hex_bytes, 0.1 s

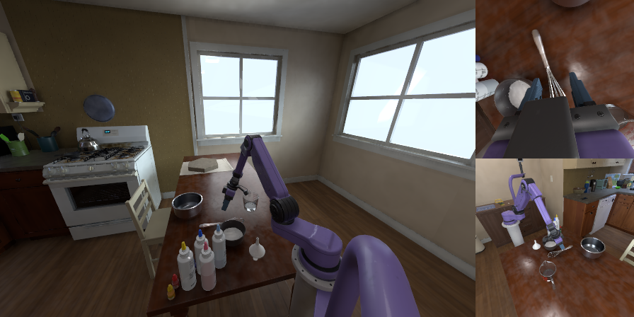R -78 581 802, -36 93 -6, 3 8 100, 57. Camera 709, 0 33 94, 100 0 0

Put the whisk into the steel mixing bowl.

8947928608247E6781643
